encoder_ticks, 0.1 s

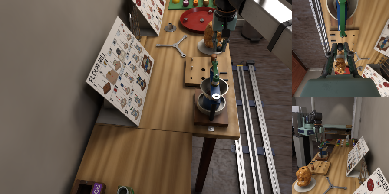R joints 28 97 111 111 0 -97 -150, 645 -323 245, 0 0 -100, 85 52 0, 19. Torso joints 695. Camera 377 333 779, 48 -44 -76, -76 -64 -11
2372,3156,111,111,2048,943,342,19,695

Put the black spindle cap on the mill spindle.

2335,3177,88,88,2049,919,380,11,695
